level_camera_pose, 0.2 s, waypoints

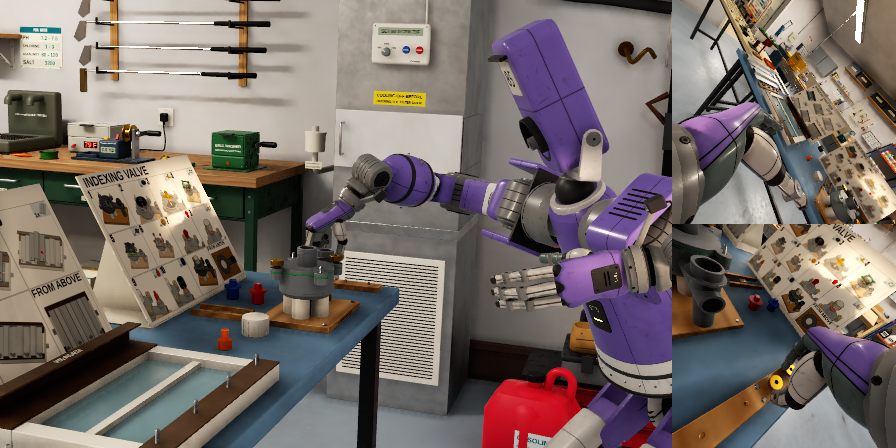R -12 444 1911, 0 100 0, -97 0 -23, 22, tips 15 21 124, 15 72 125, 6 43 74, -10 40 66. L 277 292 1249, -67 18 72, 70 -17 70, 96, tips 15 12 123, 21 -106 124, 4 -106 125, -13 -107 122. Base. Camera 1373, 1 18 98, 100 -3 0
R497611728500600500403500477022t500500500i500500500m500500500r500500500 L569573562433518572570483570096t500500500i500500500m500500500r500500500 B500500500

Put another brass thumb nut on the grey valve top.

R497615728500600500403500476021t501500500
